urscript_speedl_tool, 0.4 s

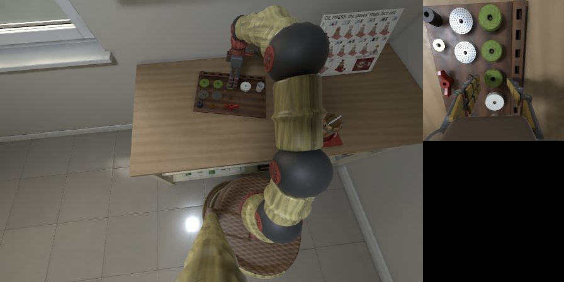R 117 706 629, 0 100 0, 11 1 99, 69. Base. Camera 778, 0 93 36, 100 0 0

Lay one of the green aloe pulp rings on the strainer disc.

speedl(in_tool([-0.002, -0.001, 0.022, 0.00, 0.00, 0.00]), a=5)
rq_move(122)
set_base([0.000, 0.000, 0.000])
